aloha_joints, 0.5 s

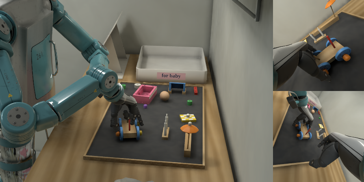R joints 37 40 -38 115 57 -72 -7, 448 -146 132, 0 0 -100, 58 81 0, 39, tips 15 9 124, 15 84 126, 6 44 74. L joints 46 23 -78 110 6 -93 92, 426 59 38, 2 -7 -100, -97 -24 0, 66, tips 15 8 124, 16 -104 124, 6 -43 74. Torso joints 328. Base. Camera 659 -1489 791, -12 92 -37, 99 13 1
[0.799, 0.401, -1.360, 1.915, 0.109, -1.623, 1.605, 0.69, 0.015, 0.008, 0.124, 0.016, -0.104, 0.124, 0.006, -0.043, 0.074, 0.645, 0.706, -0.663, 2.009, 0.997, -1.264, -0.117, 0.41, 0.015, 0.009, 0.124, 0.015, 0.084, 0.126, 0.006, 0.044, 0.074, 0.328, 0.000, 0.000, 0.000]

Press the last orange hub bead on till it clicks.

[0.799, 0.401, -1.360, 1.915, 0.109, -1.623, 1.605, 0.51, 0.015, -0.010, 0.125, 0.016, -0.090, 0.128, 0.006, -0.043, 0.069, 0.645, 0.706, -0.663, 2.009, 0.997, -1.264, -0.117, 0.41, 0.015, 0.009, 0.125, 0.015, 0.084, 0.126, 0.006, 0.044, 0.075, 0.328, 0.000, 0.000, 0.000]
